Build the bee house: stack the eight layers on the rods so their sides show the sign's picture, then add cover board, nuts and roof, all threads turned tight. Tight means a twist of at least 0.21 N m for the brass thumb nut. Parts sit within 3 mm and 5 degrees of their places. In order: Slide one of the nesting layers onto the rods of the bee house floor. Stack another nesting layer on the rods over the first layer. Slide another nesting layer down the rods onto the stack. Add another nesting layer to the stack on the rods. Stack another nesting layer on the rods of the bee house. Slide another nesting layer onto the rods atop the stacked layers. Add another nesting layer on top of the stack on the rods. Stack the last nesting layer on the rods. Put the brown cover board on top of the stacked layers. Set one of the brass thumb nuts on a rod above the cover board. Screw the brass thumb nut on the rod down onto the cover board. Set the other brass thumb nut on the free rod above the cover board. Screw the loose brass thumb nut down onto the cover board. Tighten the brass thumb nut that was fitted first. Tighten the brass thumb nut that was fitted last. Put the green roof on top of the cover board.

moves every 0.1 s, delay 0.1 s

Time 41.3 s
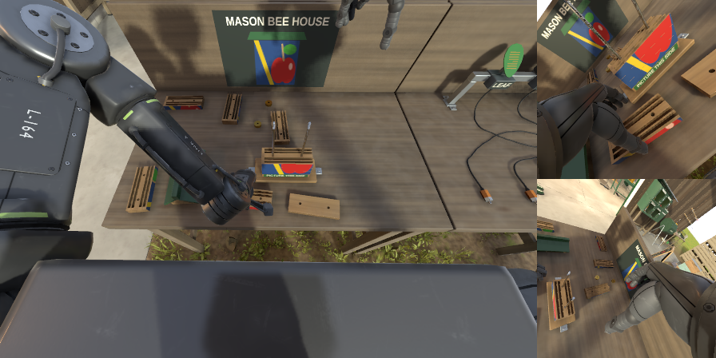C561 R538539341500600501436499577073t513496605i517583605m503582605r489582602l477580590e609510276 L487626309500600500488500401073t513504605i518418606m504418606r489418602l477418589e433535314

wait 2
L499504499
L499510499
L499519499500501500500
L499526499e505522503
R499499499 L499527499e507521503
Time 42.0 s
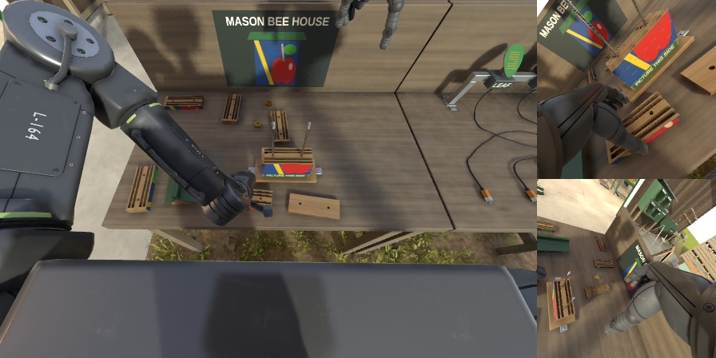C561 R538539341500600501436499577073t513496605i517583605m503582605r489582602l477580590e609510276 L486628309500600500488500401073t513504605i518418606m504418606r489418602l477418589e433537315

L499522499
L500514499
hold
hold
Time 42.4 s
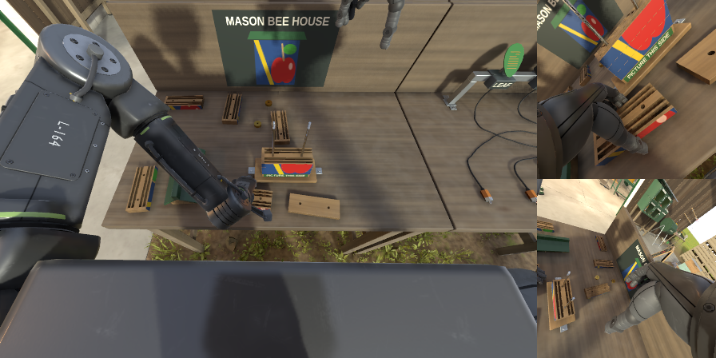C562 R538539341500600501436499577073t513496605i517583605m503582605r489582602l477580590e609510276 L486635309500600500487500401073t513504605i518418606m504418606r489418602l477418589e435543315

Lt499499500i500502500m500502500r500502500l500503501
Lt499493500i500508500m500508500r500508500l500508503
Lt500489500i500511500m500511500r500512500l500512502
Li500511500m500512500r500512500l499505501
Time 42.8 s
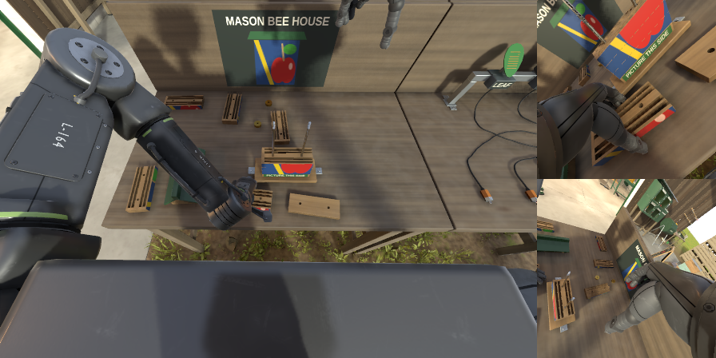C561 R538539341500600501436499577073t513496605i517583605m503582605r489582602l477580590e609510276 L486636309500600500487500401072t513503605i518420606m504419605r489419602l477421590e435544315

Lt500491500i500504500m500505500r500505500
L499499499t500503500i500498500r500504500l500495500
Lt500490500i500504500m500502499r500501500l500499500
Lt501478498i500511499m500505499r500502500
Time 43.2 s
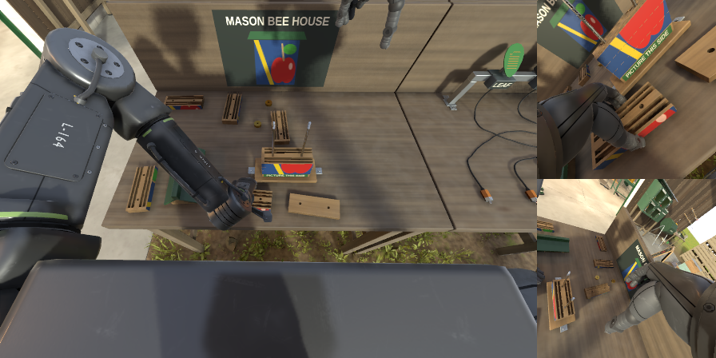C562 R538539341500600501436499577073t513496605i517583605m503582605r489582602l477580590e609510276 L486636309500600500487500401056t513496605i518428606m504429606r489429602l477427592e435544315

L499498499t501468495i499516498m500508498r500504499
L500493499l500501500
L501486499t501470495i499517498m500511499r501505499
L507473500r501505500l500501500
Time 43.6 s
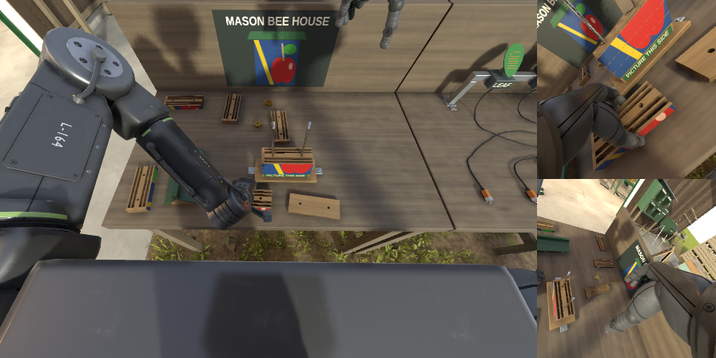C562 R538539341500600501436499577073t513496605i517583605m503582605r489582602l477580590e609510276 L486636309500600500487500401053t514494605i517429605m504429605r489430602l477428592e435543315

L514461501e504467498
L523447501500499500500t500470494i500517498m500510498e510457496
L530438502e514450493
L534432502500499500500e515446489
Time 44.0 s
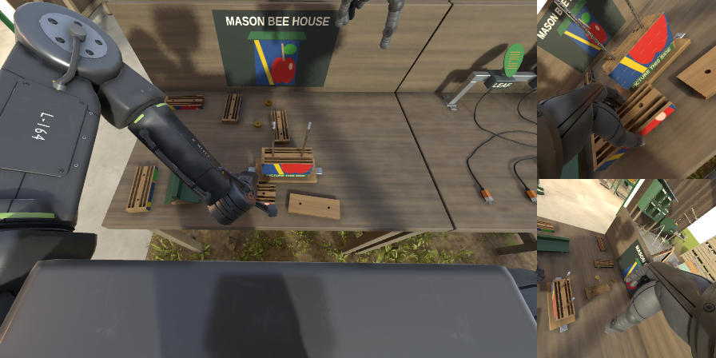C562 R538539341500600501436499577073t513496605i517583605m503582605r489582602l477580590e609510276 L490626309500600500488500401052t514494605i517429605m503430606r489430602l477429592e436535315

L535430503500499500500e520436482
L535430505500498500500e519437478
L535430507500497500500e520436472
L535432513500495500500e518442470
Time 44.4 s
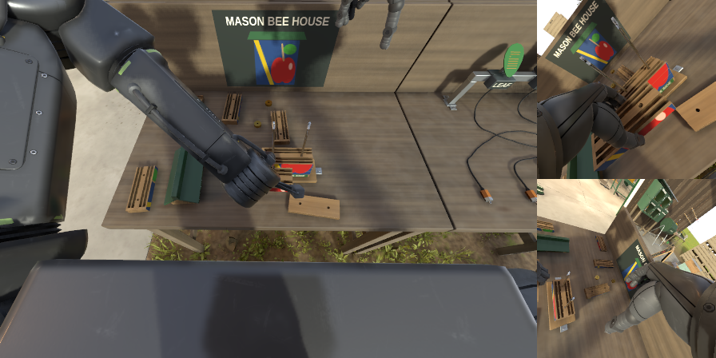C562 R538539341500600501436499577073t513496605i517583605m503582605r489582602l477580590e609510276 L500605311500600500489500401052t514494605i517429605m503430605r489430602l477429592e441517310

L534434521500493500500e514453473
L530440534500494499500t499470495l500501500e506470480
L524448546499495499500e501485489
L517463553
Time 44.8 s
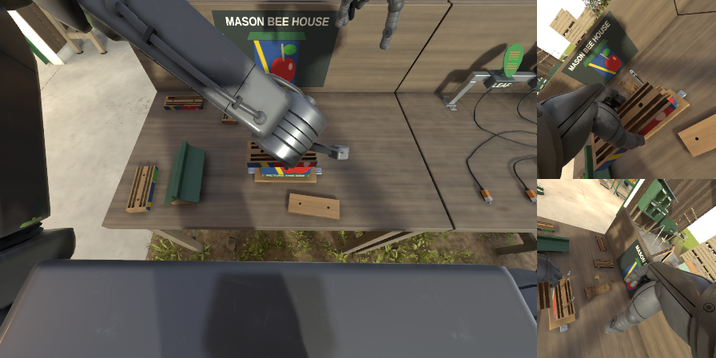C561 R538539341500600501436499577073t513496605i517583605m503582605r489582602l477580590e609510276 L511585317499600500495500400052t514494605i517429605m503430605r489430602l477429592e446502302

L511478552
L507495538
L503506522
L501509509
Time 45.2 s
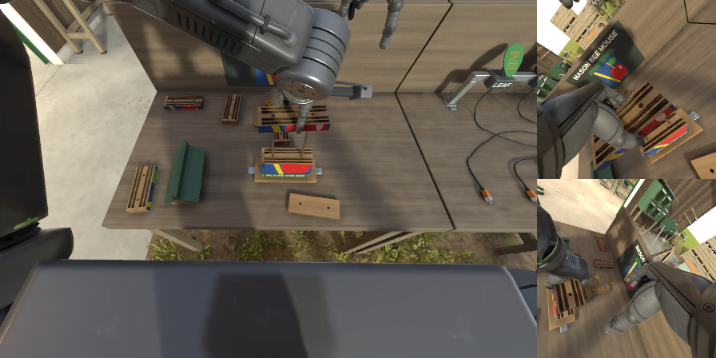C562 R538539341500600501436499577073t513496605i517583605m503582605r489582602l477580590e609510276 L516576332500600499498499400052t513494605i517429605m503430605r489430602l477430592e446502302

L499506502
hold
L498501499501500500500
hold
